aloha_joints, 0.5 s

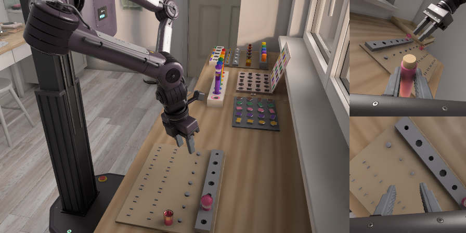R joints 90 62 -118 102 -49 -3 74, 477 -265 121, 16 20 -97, 82 -58 2, 42. L joints 52 42 -124 98 39 10 -103, 388 -26 107, 40 -90 -19, -79 -44 42, 22. Torso joints 794. Base. Camera 626 -1067 692, -19 85 -50, 98 22 0
[0.912, 0.732, -2.162, 1.717, 0.672, 0.167, -1.795, 0.20, 1.576, 1.073, -2.051, 1.788, -0.847, -0.044, 1.284, 0.38, 0.794, 0.000, 0.000, 0.000]

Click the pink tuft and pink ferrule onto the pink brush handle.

[0.945, 0.715, -2.190, 1.816, 0.616, -0.133, -2.114, 0.01, 1.556, 0.854, -2.101, 1.238, -0.989, 0.191, 0.994, 0.38, 0.794, 0.000, 0.000, 0.000]
